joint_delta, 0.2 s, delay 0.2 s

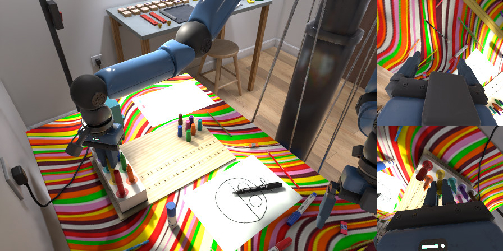R joints 4 44 51 0 -95 148, 675 -259 151, 0 0 -100, 47 -88 0, 14. L joints 7 6 119 -3 -105 7, 507 281 204, 34 9 -94, 26 -97 0, 94. Torso joints 706. Base. Camera 905 205 711, -57 -47 -67, -64 77 0

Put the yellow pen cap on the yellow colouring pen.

R500498510500492500512 B500500500
